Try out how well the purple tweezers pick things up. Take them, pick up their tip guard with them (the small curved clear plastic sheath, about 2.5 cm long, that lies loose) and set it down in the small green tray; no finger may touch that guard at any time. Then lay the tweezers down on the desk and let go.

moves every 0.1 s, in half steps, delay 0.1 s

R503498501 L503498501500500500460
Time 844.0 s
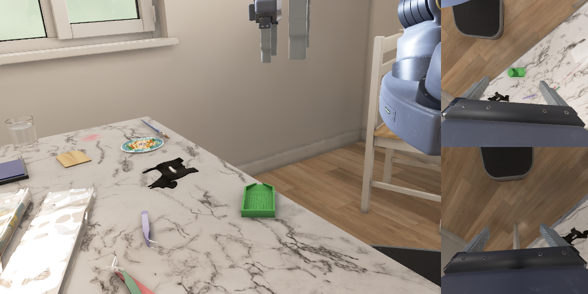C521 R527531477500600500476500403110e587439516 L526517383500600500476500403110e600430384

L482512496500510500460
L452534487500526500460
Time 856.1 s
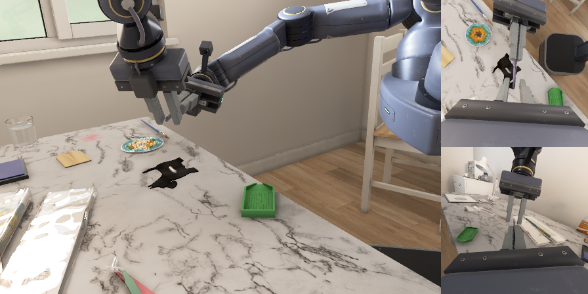C521 R477543418475505403405481523002e551516521 L475545406512588547597500475021e540466393

R504498503 L501496502504500500500
hold
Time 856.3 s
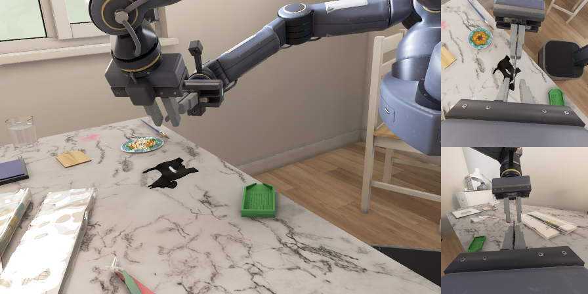C521 R477543418475505403403499525002e551514520 L474545405513584552597500475021e539468390

hold
L504498503
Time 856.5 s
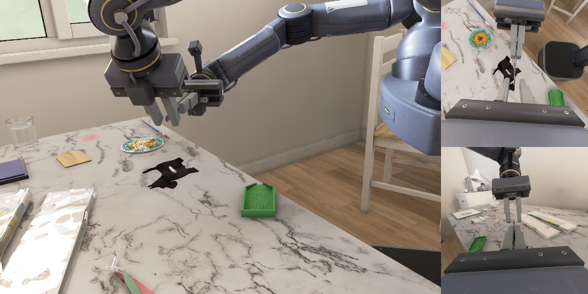C521 R477543418475504403403500525002e551515520 L474545405513584553597500475021e539469390

L502498504500500500479
L502498504
hold
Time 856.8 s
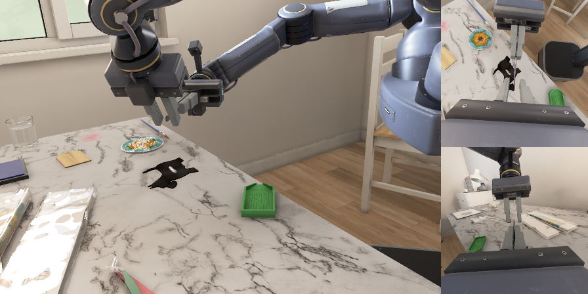C521 R477543418475504403403500525002e551515520 L474545405513584553597500475021e539469390

hold
hold
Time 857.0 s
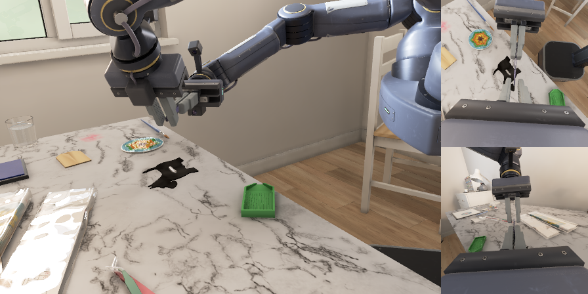C521 R477543418475505403403499525002e551515520 L474545405513584553597500475007e539469390

hold
hold
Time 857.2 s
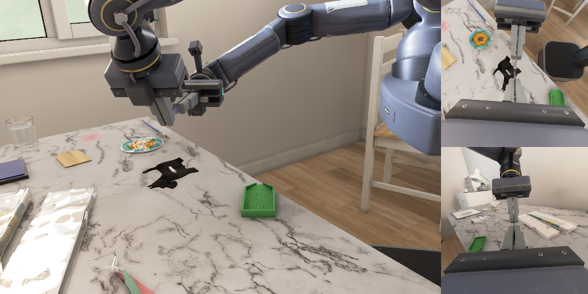C521 R477543418475504403403500525002e551515520 L474545405513584553597500476001e539469390

hold
R503498501500500500530 L504498503500500500509
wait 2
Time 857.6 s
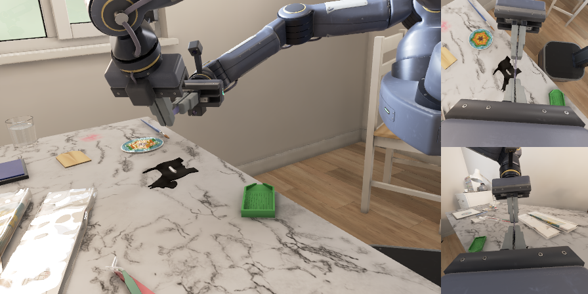C521 R477543418475504403403500525002e551515520 L474545405513584553597500476001e539469390

hold
L503498501498500501509
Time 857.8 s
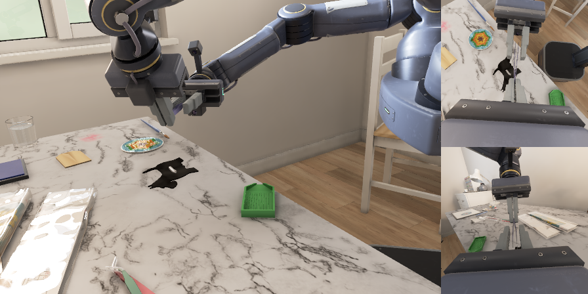C521 R477543418475505403403500525027e551515520 L474545405513584553597500476002e539469390

L503498501498500501509
R508496519 L503496501500500500509
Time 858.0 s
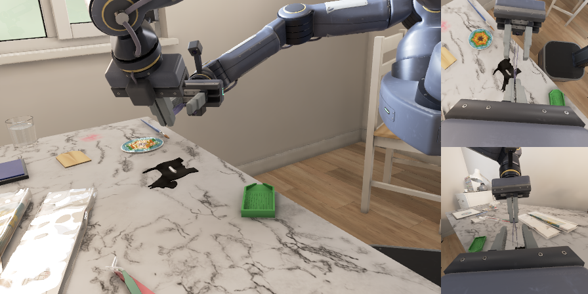C521 R477543418475505403403500525032e551515520 L474545405513584552597500476002e539468390

R514496552 L503498501500500500509
R520494580 L503498501500500500509
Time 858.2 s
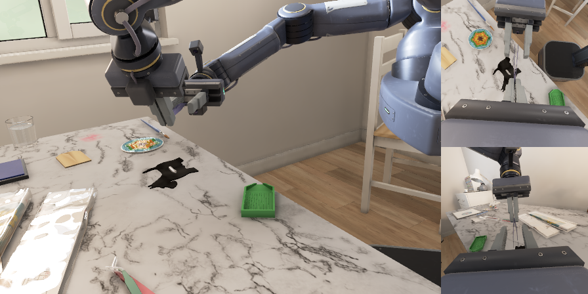C521 R478543420475505403403500525032e551514522 L474545405513584552597500476002e539468390

R525492598 L503498501500500500509
R528488594 L504498495496494500500
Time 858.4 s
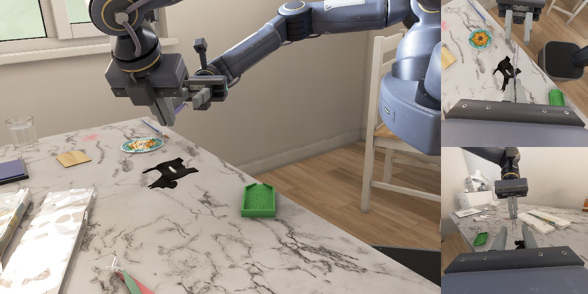C521 R480543429475505403403500525032e552513530 L474545405513584552597500476002e539468390

R525480584 L507502487486482503509
R522474572 L510502481480474504500
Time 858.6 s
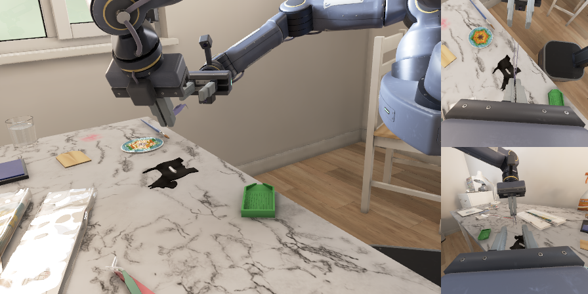C521 R483541439475505403403500525032e555511539 L475546404511585551598500479002e539468390

R519470569500498500500 L514502479477472503500
R518472568 L514504484479472502500
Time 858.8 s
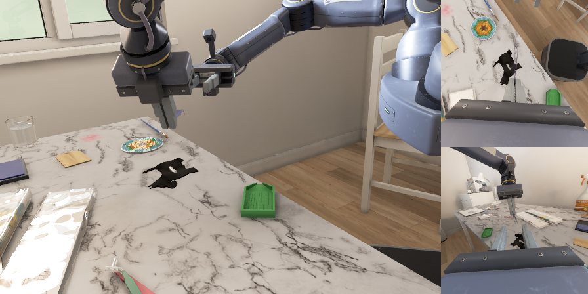C521 R485539447475505403403500525032e558508546 L476546402505589545599500489002e542463391

R519470569 L511506487478472501500
R518478554 L512508489477472499500
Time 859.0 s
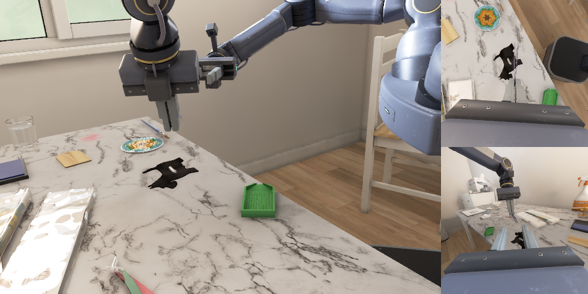C521 R487536454475505403403500525032e560505551 L477547400500593538600500500002e545458393

R510488527 L511506492477472499500
R503496505 L512508493478472498500
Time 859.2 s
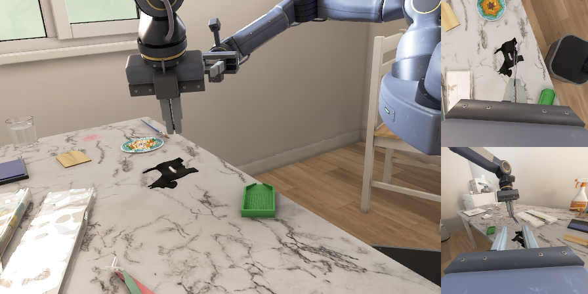C521 R488534459475505403403500525032e563502555 L478548399497596529599500510002e547455396

L512510496478474496500
L511512499478474493500
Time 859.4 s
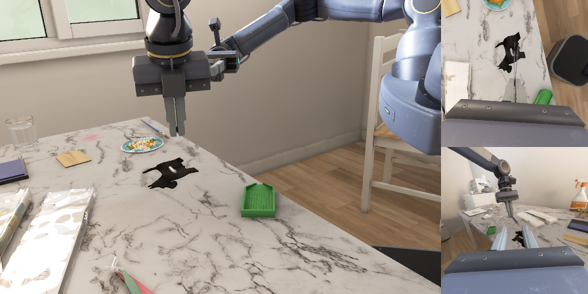C521 R488534459476505403403500524032e564502556 L479549398495597522598500520002e548453399

L511514503478472493500
L513514507478472493500
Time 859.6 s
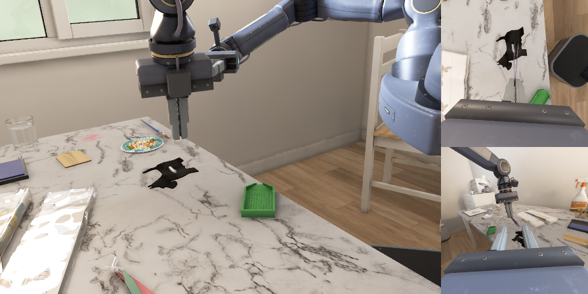C521 R488534459476505403403500524032e564502556 L480551398496599514596500530002e548452404

L513516511477472492500
L511512512483478493500
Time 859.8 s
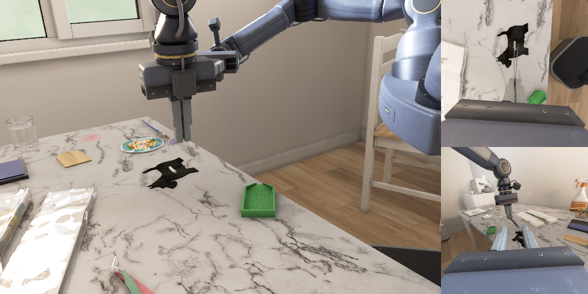C521 R488534459476505403403500524032e563502556 L481552399498600505592500539002e548452409

hold
L503500501
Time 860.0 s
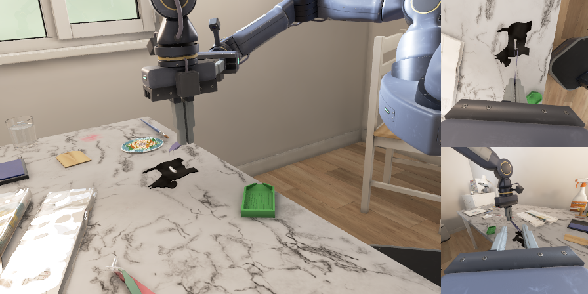C521 R488534459476505403403500524032e563502556 L482554400500600500589501546002e547452414

L502500499500500500500
hold
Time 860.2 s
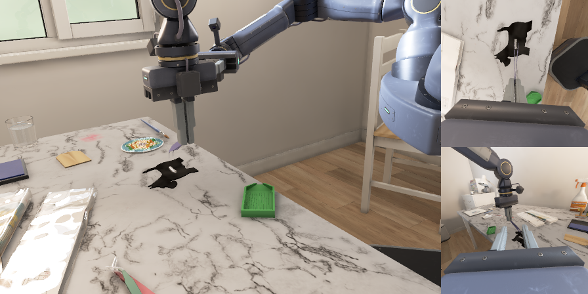C521 R488534459476505403403500524032e563502556 L482554400500600500589501546002e547452414

hold
L503506496
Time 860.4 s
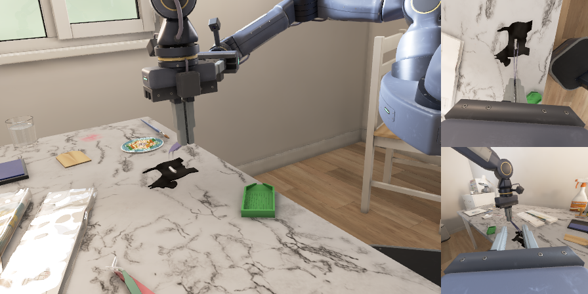C521 R488534459476505403403500524032e563502556 L482554400500600499589501546002e547453414

L503514494
L502516495502498499500
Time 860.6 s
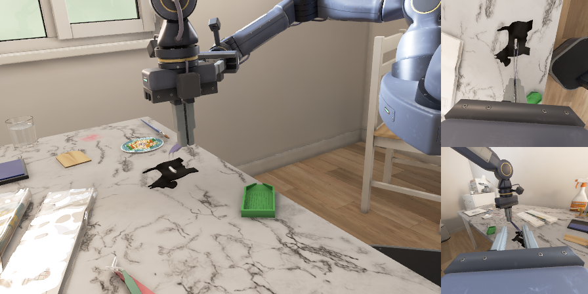C521 R488534459476505403403500524032e563502556 L482555400500600499589500546002e547453414

L501514497
L503512501500500500500
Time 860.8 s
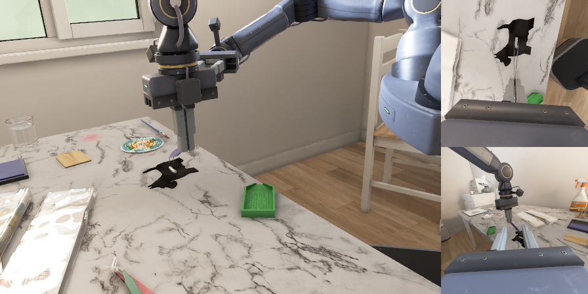C521 R488534459476505403403500524032e563502556 L482557399500600500588500547002e546454414

L503510501
L503508501
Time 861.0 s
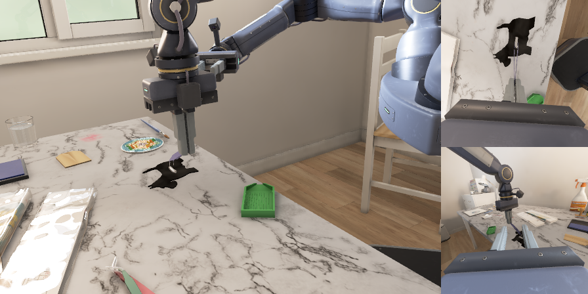C521 R488534459476505403403500524032e564502556 L482558399500600500588500547002e545455414

L502506499
L502504499
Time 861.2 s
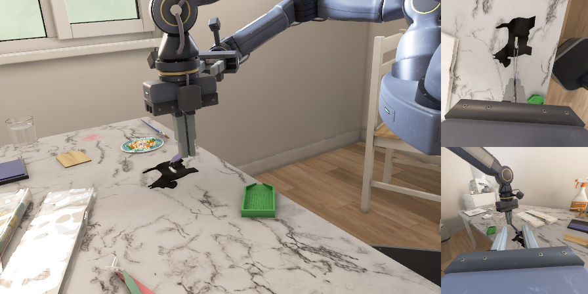C521 R488534459476505403403500524032e563502556 L482559399500600500589500547002e545455414

hold
L503498501500500500509
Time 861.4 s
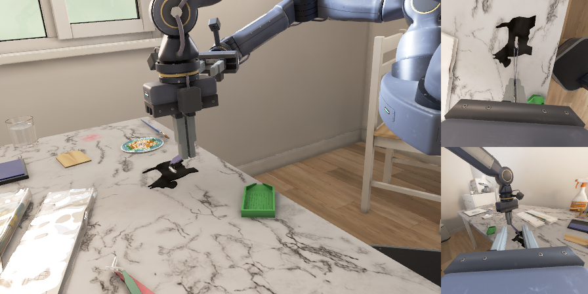C521 R488534459476505403403500524032e563502556 L482560399500600500589500547002e544455414

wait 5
L500498500500500500490
hold
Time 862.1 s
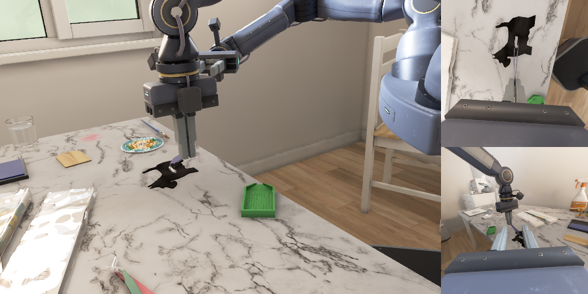C521 R488534459476505403403500524032e563502556 L482560399500600500589500547002e544455414

hold
L503498501
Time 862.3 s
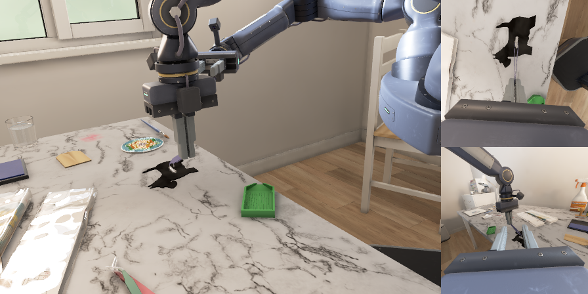C521 R488534459476505403403500524032e563502556 L482560399500600500589500547002e544456414

hold
hold
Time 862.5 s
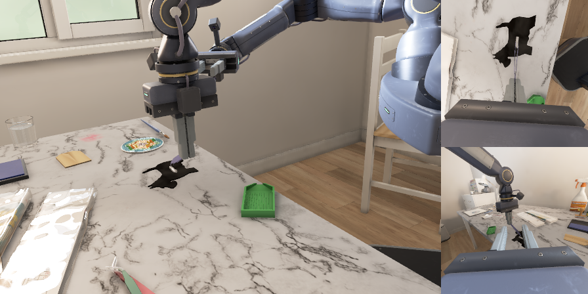C521 R488534459476505403403500524032e563502556 L482560399500600500589500547001e544456414

hold
hold
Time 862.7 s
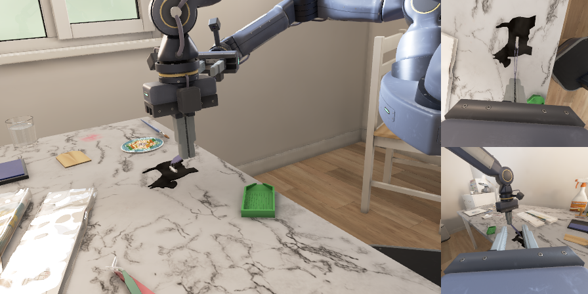C521 R488534459476505403403500524032e563502556 L482560399500600500589500547001e544456414

L503492501
L503484501
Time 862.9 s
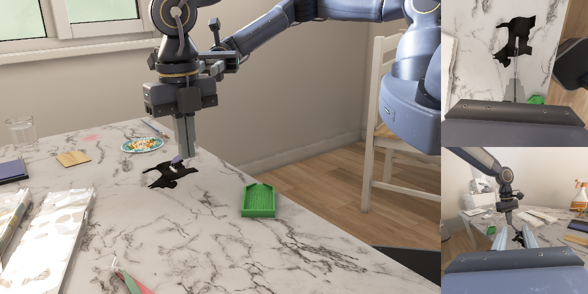C521 R488534459476505403403500524032e563502556 L482560399500600500589500547001e544456414

L504476498
L507470496
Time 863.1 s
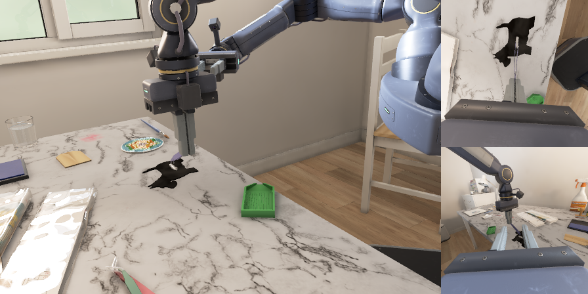C521 R488534459476505403403500524032e563502556 L482558399500600500589500547001e545455414

L513468491
L518472488
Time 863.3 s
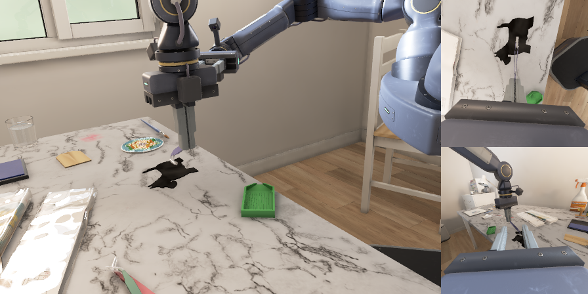C521 R488534459476505403403500524032e563502556 L482555399500600500588500547001e546453414

L515480490
L507492496
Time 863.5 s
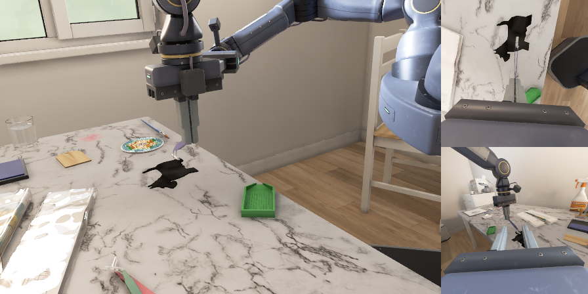C521 R488534459476505403403500524032e563502556 L484552397500600500589500547001e548451413

hold
hold
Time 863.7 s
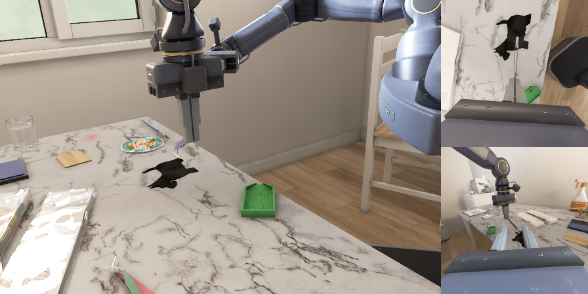C521 R488534459476505403403500524032e563502556 L484552397500600500589500546001e549450412

L530492475
L560486450
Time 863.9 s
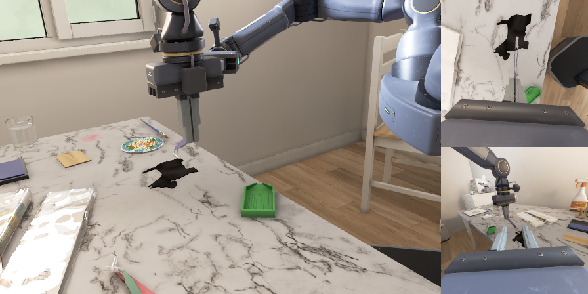C521 R488534459476505403403500524032e563502556 L485552397500600500589500546001e549451412

L577486436
L579490435
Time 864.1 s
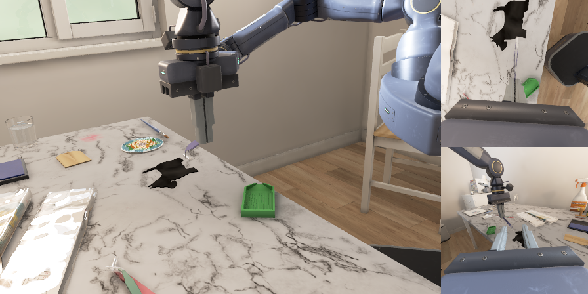C521 R488534459476505403403500524032e563502556 L492550390500600500588500547001e552447409

L581496432
L580498433
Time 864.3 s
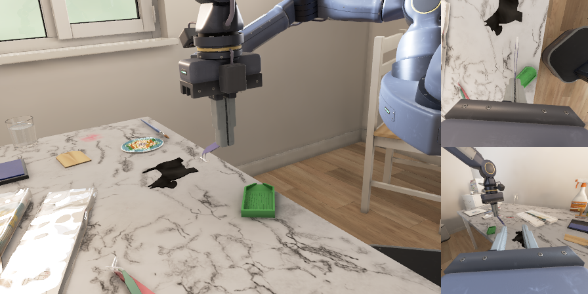C521 R488534459476505403403500524032e564502556 L500549383500600500589500547001e557443405

L583502431500500500500
L581506434
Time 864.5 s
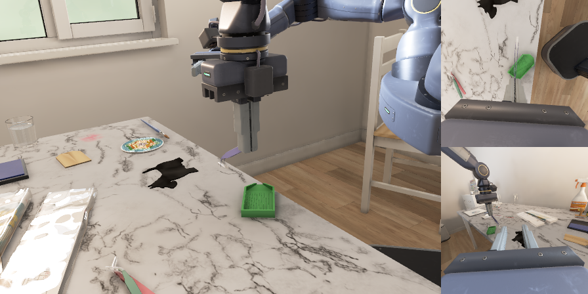C521 R488534459476505403403500524032e563502556 L509550376500600500589500546001e562440401

L568512445
L549516460
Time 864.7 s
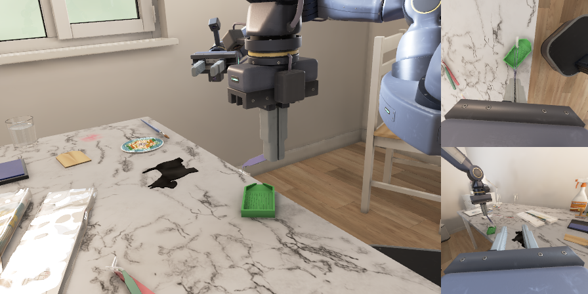C521 R488534459476505403403500524032e563502556 L517551369500600500589500546001e566438397

L529512478
hold
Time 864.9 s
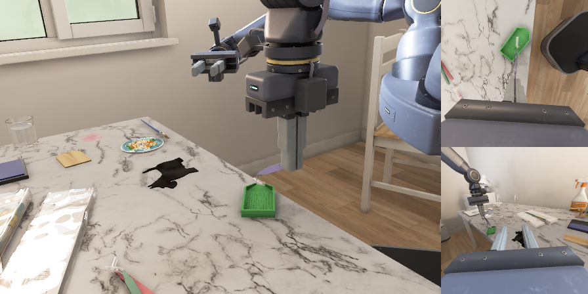C521 R488534459476505403403500524032e563502556 L521553365500600500589500546001e568438394

hold
hold
L498510496
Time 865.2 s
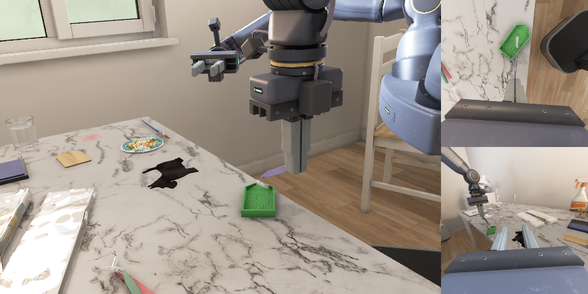C521 R488534459476505403403500524032e563502556 L522553365500600500589500546001e568438394

L496520493
L497522495
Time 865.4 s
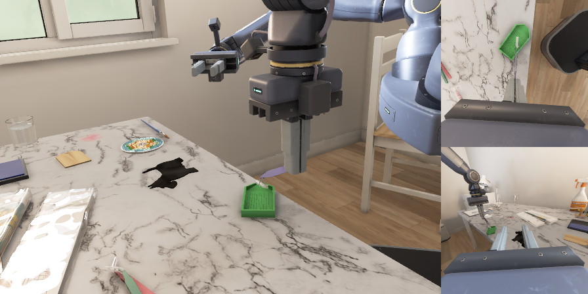C521 R488534459476505403403500524032e563502556 L522554364500600500589500546001e567438394

L501518497
L502514499
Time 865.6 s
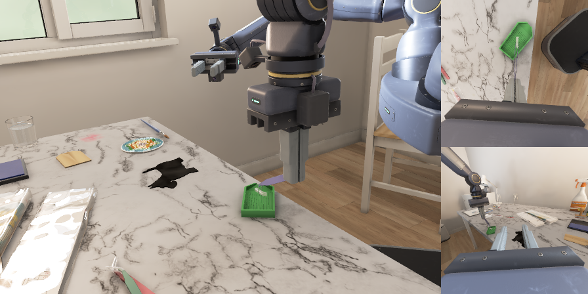C521 R488534459476505403403500524032e563502556 L521556363500600500589500547001e565440393

L503510501
L501504502
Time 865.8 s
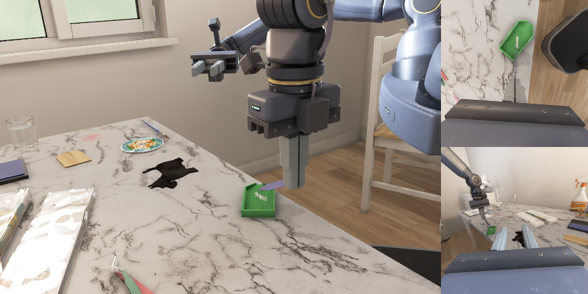C521 R488534459476505403403500525032e563502556 L521558363500600500589500546001e564441393

hold
hold
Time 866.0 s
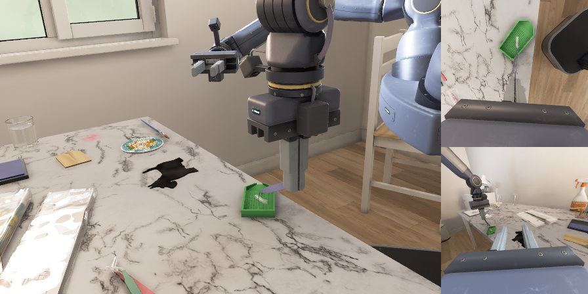C521 R488534459476505403403500524032e563502556 L521559363500600500589500546001e563441393

hold
L503498501498500501509
hold
